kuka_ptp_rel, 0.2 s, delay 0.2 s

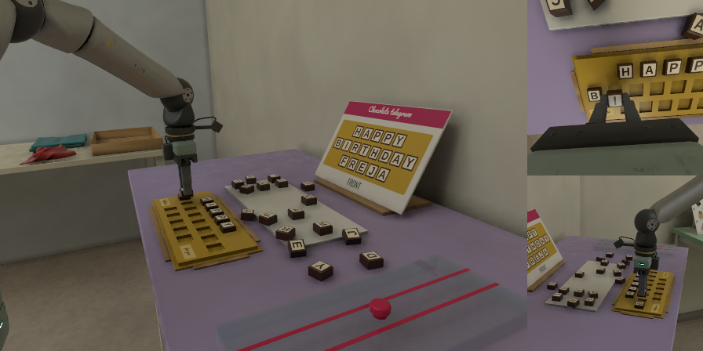R joints -62 49 -25 76 22 60 34, 466 461 52, 0 1 -100, 0 -100 -1, 27. Torso joints 513. Camera 325 -421 322, 35 90 -27, 93 -38 -4

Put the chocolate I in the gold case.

PTP_REL {A1 0.13, A2 0.77, A3 0.36, A4 0.32, A5 0.21, A6 -1.11, A7 -0.11}
GRIP(23.0)
